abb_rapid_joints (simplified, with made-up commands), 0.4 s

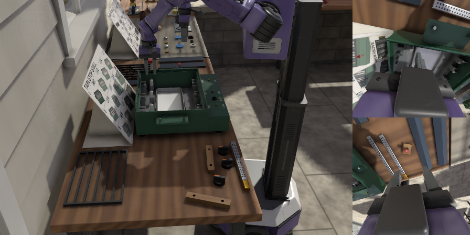R joints 147 43 21 125 -48 -63 66, 415 -245 195, 0 0 -100, 0 -100 0, 60. L joints 121 -4 29 81 -17 -55 -23, 540 50 133, 1 0 -100, -98 -19 -1, 25. Torso joints 807. Base. Camera 212 1500 814, 12 -84 -53, -99 -13 -2
T_ROB_R: MoveAbsJ [147.2,43.1,21.4,124.6,-48.3,-62.8,65.8], v10, fine, tool0;
T_ROB_R: g_MoveTo 60.0;
T_ROB_L: MoveAbsJ [121.1,-4.1,28.5,80.8,-16.5,-54.9,-23.4], v10, fine, tool0;
T_ROB_L: g_MoveTo 24.7;
Set_torso [807.5];
Set_base [0.0,0.0,0.0];

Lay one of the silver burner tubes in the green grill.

T_ROB_R: MoveAbsJ [147.0,43.0,21.3,124.6,-48.5,-62.6,65.9], v10, fine, tool0;
T_ROB_L: MoveAbsJ [124.9,-2.8,30.1,81.9,-14.5,-58.9,-22.7], v100, fine, tool0;
